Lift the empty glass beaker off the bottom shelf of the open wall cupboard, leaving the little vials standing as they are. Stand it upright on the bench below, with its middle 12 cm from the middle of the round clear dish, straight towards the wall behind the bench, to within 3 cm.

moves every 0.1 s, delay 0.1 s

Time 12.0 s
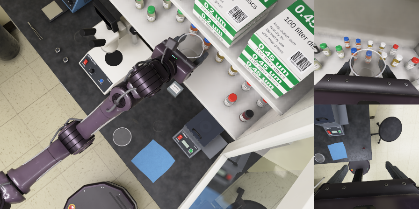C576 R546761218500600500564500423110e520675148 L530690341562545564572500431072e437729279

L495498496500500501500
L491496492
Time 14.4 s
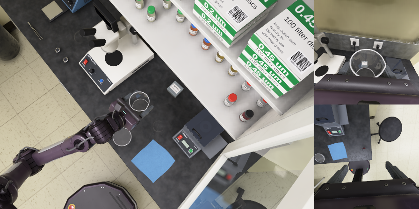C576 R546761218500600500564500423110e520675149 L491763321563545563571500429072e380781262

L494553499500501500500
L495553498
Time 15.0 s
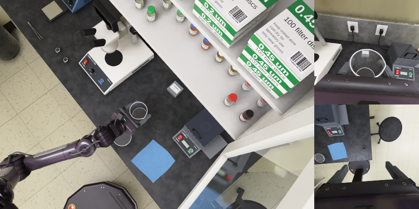C576 R546761218500600500564500423110e520675149 L488802320565545561568500427072e367782256

L497548498
L498543498
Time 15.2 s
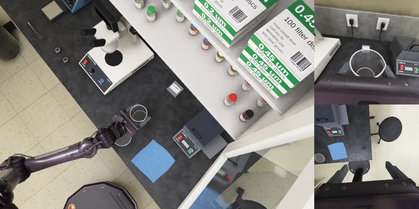C576 R546761218500600500564500423110e520675149 L487814320565545561568500427072e367782254

L498536498
L499530499
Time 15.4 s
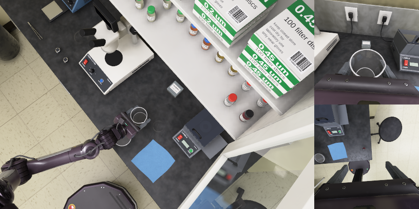C576 R546761218500600500564500423110e520675149 L487823320565545561568500427072e368783253

L499523499
L499516499500501500500
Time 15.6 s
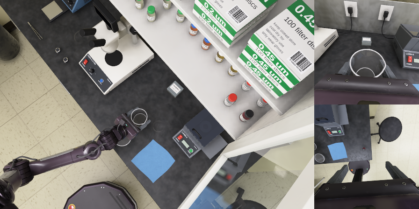C576 R546761218500600500564500423110e520675149 L487829320565545561568500427072e370784252

L499510499
L498507499
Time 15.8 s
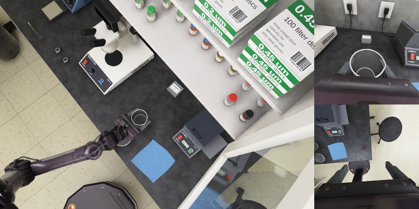C576 R546761218500600500564500423110e520675149 L487833320566545560567500426072e371784251

hold
L499500499
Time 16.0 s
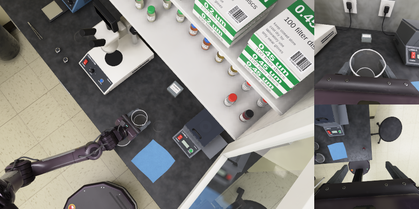C576 R546761218500600500564500423110e520675149 L487834320566545560567500426072e371784251

hold
hold
hold
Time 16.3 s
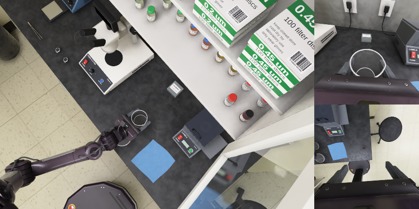C576 R546761218500600500564500423110e520675149 L487834319566545560567500426072e371784251

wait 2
L500498500
hold
L499499499
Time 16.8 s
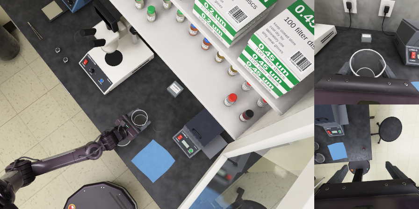C576 R546761218500600500564500423110e520675149 L487834320566545560567500426072e371784251

hold
L499499499
L499500499
L499501499
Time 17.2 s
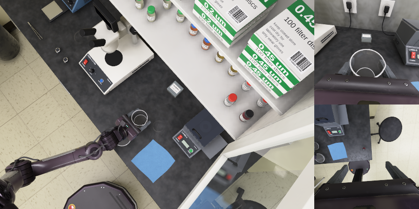C576 R546761218500600500564500423110e520675149 L487834320566545560567500426072e371784251

L499502499
L500502500
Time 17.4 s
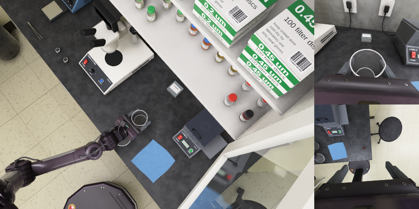C576 R546761218500600500564500423110e520675149 L487834319566545560567500426072e372784251

L499502500
L499503499
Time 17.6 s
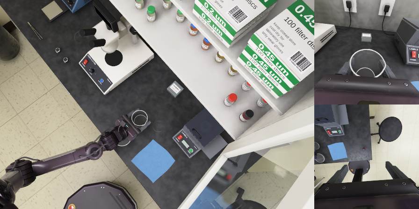C576 R546761218500600500564500423110e520675149 L487835320566545560567500426072e372784251

L499503499
L499499499
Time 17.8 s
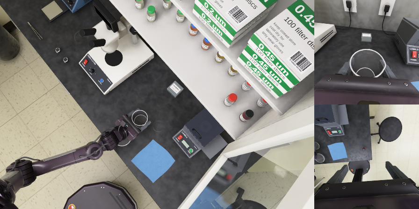C576 R546761218500600500564500423110e520675149 L488836320566545560567500426072e372784251

hold
hold
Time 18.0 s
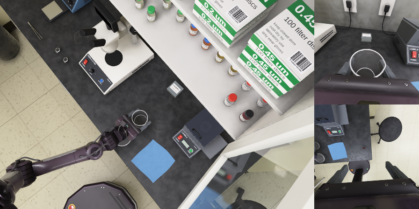C576 R546760218500600500564500423110e520675149 L487835320566545560567500426072e372784251

hold
hold
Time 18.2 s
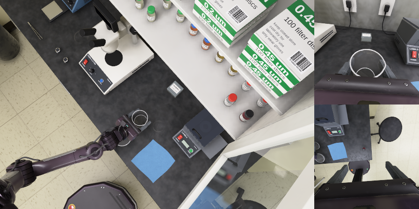C576 R546761218500600500564500423110e520675149 L488835320566545560567500426072e372784251

hold
L498499499500500500531
hold
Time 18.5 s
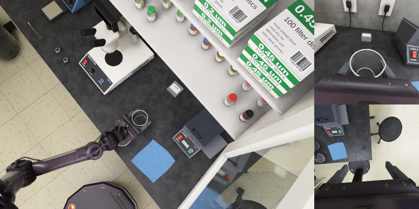C576 R546761218500600500564500423110e520675149 L488835320566545560567500426072e372784251

hold
hold
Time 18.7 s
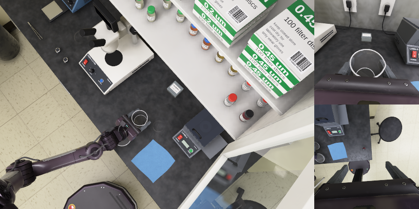C576 R546761218500600500564500423110e520675149 L487835320566545560567500426073e372784251

hold
hold
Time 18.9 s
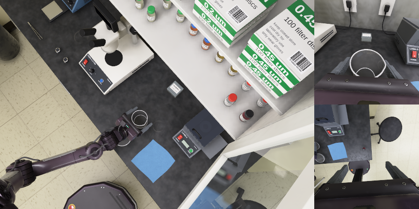C576 R546761218500600500564500423110e520675149 L487835320566545560567500426102e372784251

hold
L497495497
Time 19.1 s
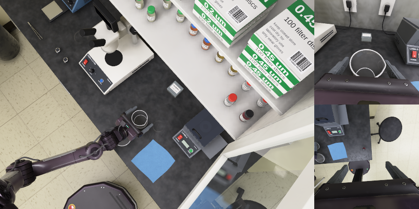C576 R546761218500600500564500423110e520675149 L487835320566545560567500426103e372784251

L493490493
L489482490
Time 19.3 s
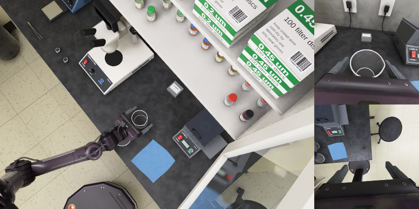C576 R546761218500600500564500423110e520675149 L487834319566545560567500426103e371784251

L486474488
L485466487
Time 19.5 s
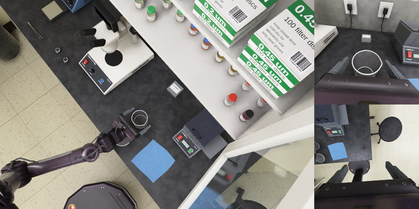C576 R546761218500600500564500423110e520675149 L485831317566546560567500426103e368784250

L485459487
L487459488
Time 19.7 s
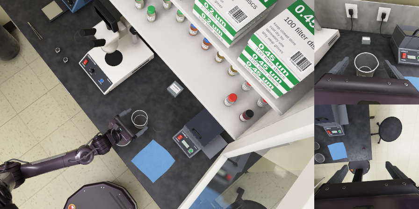C576 R546760218500600500564500423110e520675149 L481822314566545560567500426103e362783249

L490464490
L493472494
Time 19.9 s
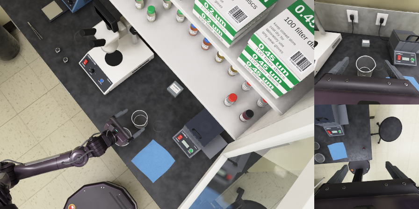C576 R546760218500600500564500423110e520675149 L478813311566546560567500426103e357781249

L495479496
L497487497
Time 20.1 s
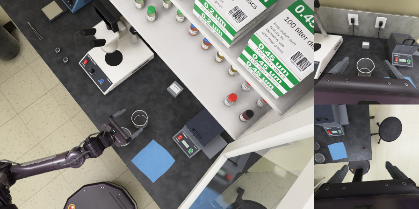C576 R546761218500600500564500423110e520675149 L477808310566545560567500426103e355780249

hold
hold
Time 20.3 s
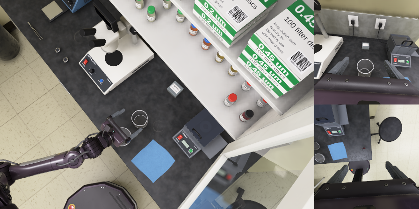C576 R546761218500600500564500423110e520675149 L476806309566546560567500426103e354780249

hold
L499499499
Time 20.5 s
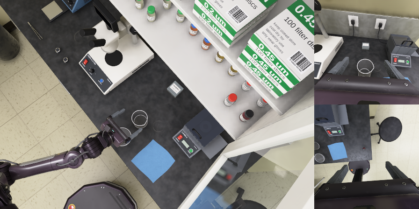C576 R546761218500600500564500423110e520675149 L476806309566545560567500426103e354780249

hold
hold
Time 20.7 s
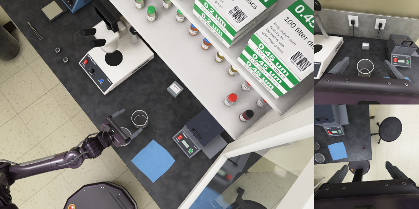C576 R546761218500600500564500423110e520675149 L476805309566545560567500426103e354780249

hold
hold
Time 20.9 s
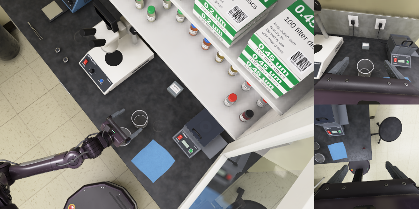C576 R546761218500600500564500423110e520675149 L476805309566545560567500426103e354780249

hold
hold
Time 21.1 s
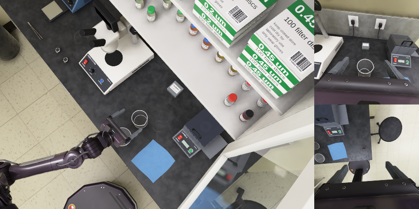C576 R546761218500600500564500423110e520675149 L476805309566545560567500426103e354780249

done
